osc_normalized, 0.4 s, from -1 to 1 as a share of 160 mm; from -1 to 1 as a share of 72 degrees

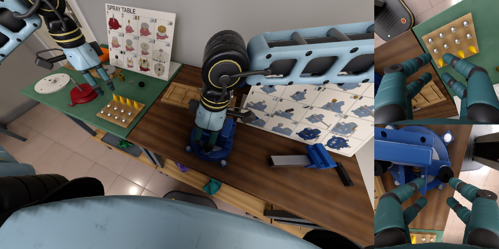R 316 -5 129, 0 0 -100, -100 10 0, 36, tips 19 -26 131, 19 26 131, -19 25 131, -19 -25 131. L 399 350 181, 0 0 -100, 62 79 0, 16, tips 19 17 131, 19 -16 131, -19 -16 131, -19 16 131. Base. Camera 122 15 456, 55 10 -83, 19 -98 0

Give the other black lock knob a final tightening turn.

[0.520, -0.118, 0.003, 0.003, -0.002, -0.038, 0.35, 0.000, 0.000, 0.000, 0.000, 0.000, 0.000, 0.000, 0.000, 0.000, 0.000, 0.000, 0.000, 0.002, -0.001, -0.001, 0.000, 0.000, 0.000, 0.71, 0.000, 0.000, 0.000, 0.000, 0.000, 0.000, 0.000, 0.000, 0.000, 0.000, 0.000, 0.000, 0.000, 0.000, 0.000]
